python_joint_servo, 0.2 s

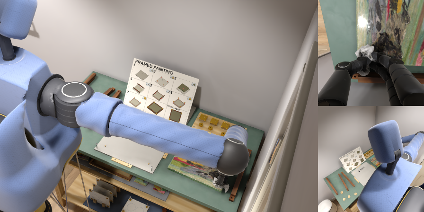R joints 84 88 -121 96 -54 -4 99, 464 -772 41, 0 0 -100, 100 -4 0, 0, tips 0 -10 177, 15 3 178, -15 4 178. Torso joints 927. Base. Camera -647 -852 1571, 66 27 -70, 42 -91 5
arm.servo_j([1.470, 1.536, -2.106, 1.681, -0.934, -0.076, 1.734])
arm.gripper.move(0.000)
arm.move_thumb(0.000, -0.010, 0.177)
arm.move_index(0.015, 0.003, 0.178)
arm.move_middle(-0.015, 0.004, 0.178)
torso.move(0.927)
base.move(0.000, 0.000, 0.000)

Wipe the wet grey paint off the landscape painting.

arm.servo_j([1.454, 1.554, -2.103, 1.700, -0.929, -0.083, 1.730])
arm.move_thumb(0.000, 0.011, 0.167)
arm.move_index(0.015, -0.012, 0.170)
arm.move_middle(-0.015, -0.012, 0.170)
